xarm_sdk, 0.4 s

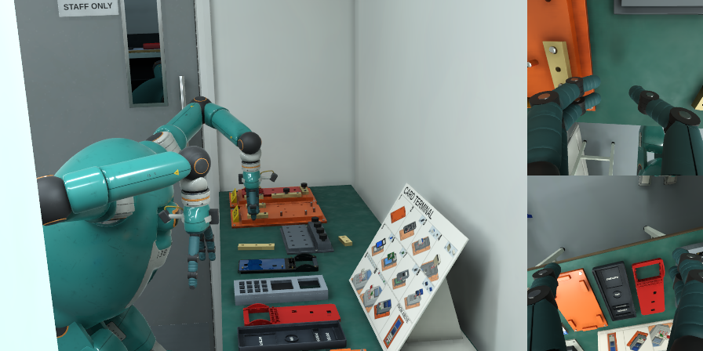R 326 -368 171, 0 1 -100, 0 100 1, 126, tips 0 -75 146, 12 74 147, -12 74 147. L 343 344 66, 0 6 -100, 15 -99 -6, 33, tips 0 25 145, 12 -25 147, -12 -25 146. Base. Camera 640 -1674 720, -12 96 -25, 99 12 -4
right.set_servo_cartesian([325.8, -367.8, 170.8, 179.3, -0.1, 179.9])
right.set_gripper_position(850)
right.move_thumb(0.0, -74.9, 145.6)
right.move_index(11.5, 73.6, 146.7)
right.move_middle(-11.5, 73.6, 146.7)
left.set_servo_cartesian([342.6, 343.7, 65.8, -176.5, -0.6, 8.5])
left.set_gripper_position(222)
left.move_thumb(0.0, 25.2, 145.3)
left.move_index(11.5, -25.0, 146.7)
left.move_middle(-11.5, -24.5, 146.1)
base.move(0.0, 0.0, 0.0)

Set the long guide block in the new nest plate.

right.set_servo_cartesian([325.7, -367.8, 170.7, 179.2, -0.1, 179.9])
left.set_servo_cartesian([357.2, 243.6, 65.2, -177.7, -0.2, 4.2])
left.set_gripper_position(231)
left.move_thumb(0.0, 26.0, 145.8)
left.move_index(11.5, -25.3, 146.6)
left.move_middle(-11.5, -24.7, 146.1)
